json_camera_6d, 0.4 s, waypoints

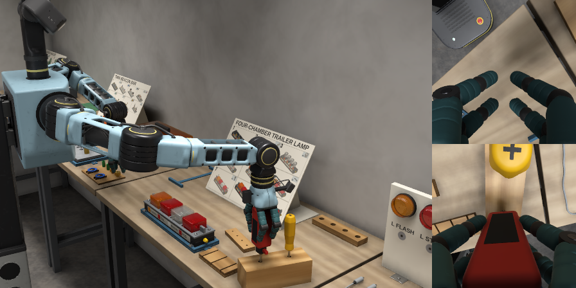R 120 229 1302, 2 95 33, 35 30 -89, 35, tips 19 -27 130, 19 24 130, -19 26 130, -19 -25 130. L -365 90 1868, 0 94 33, 6 -33 94, 13, tips 18 14 131, 19 -15 131, -19 -14 131, -19 15 131. Base. Camera 1666, -1 -94 -33
{"right": {"position": [0.120, 0.229, 1.302], "rotation": [0.936, -0.134, 0.327, 0.353, 0.297, -0.887], "gripper": 0.035, "thumb": [0.019, -0.027, 0.130], "index": [0.019, 0.024, 0.130], "middle": [-0.019, 0.026, 0.130], "ring": [-0.019, -0.025, 0.130]}, "left": {"position": [-0.365, 0.090, 1.868], "rotation": [-0.998, -0.015, 0.056, 0.057, -0.329, 0.943], "gripper": 0.013, "thumb": [0.018, 0.014, 0.131], "index": [0.019, -0.015, 0.131], "middle": [-0.019, -0.014, 0.131], "ring": [-0.019, 0.015, 0.131]}, "base": [0.000, 0.000, 0.000]}

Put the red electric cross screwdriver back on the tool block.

{"right": {"position": [0.120, 0.232, 1.303], "rotation": [0.934, -0.141, 0.328, 0.357, 0.302, -0.884], "gripper": 0.053, "thumb": [0.019, -0.037, 0.130], "index": [0.019, 0.037, 0.130], "middle": [-0.019, 0.036, 0.130], "ring": [-0.019, -0.036, 0.130]}, "left": {"position": [-0.365, 0.090, 1.869], "rotation": [-0.998, -0.026, 0.051, 0.057, -0.332, 0.942], "gripper": 0.013, "thumb": [0.018, 0.015, 0.131], "index": [0.019, -0.015, 0.131], "middle": [-0.019, -0.014, 0.131], "ring": [-0.019, 0.014, 0.131]}, "base": [0.000, 0.000, 0.000]}
